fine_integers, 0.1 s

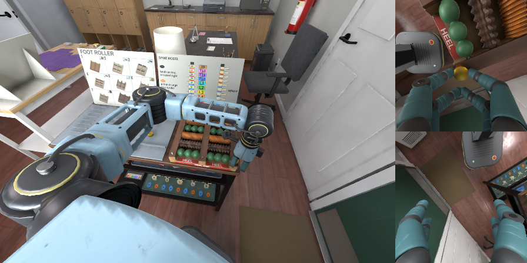R 317 -302 263, 0 0 -100, 16 99 0, 112, tips 19 -66 131, 19 66 131, -19 66 131, -19 -66 131. L 424 51 72, 1 0 -100, 100 -1 1, 19, tips 18 17 131, 19 -18 131, -19 -5 126, -19 6 126. Base. Head 33 49. Camera 120 42 549, 55 36 -75, 55 -84 0
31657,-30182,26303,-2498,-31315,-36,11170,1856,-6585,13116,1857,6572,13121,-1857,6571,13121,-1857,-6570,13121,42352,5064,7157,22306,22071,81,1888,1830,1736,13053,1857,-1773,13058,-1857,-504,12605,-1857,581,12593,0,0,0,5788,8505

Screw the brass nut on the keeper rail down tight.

31615,-30204,26305,-2500,-31326,-16,11170,1856,-6583,13116,1857,6567,13123,-1857,6567,13123,-1857,-6567,13123,41193,5439,7309,28155,13857,46,367,1826,-113,12299,1857,781,11857,-1857,651,12001,-1857,-568,12045,-5,-17,0,5786,8505
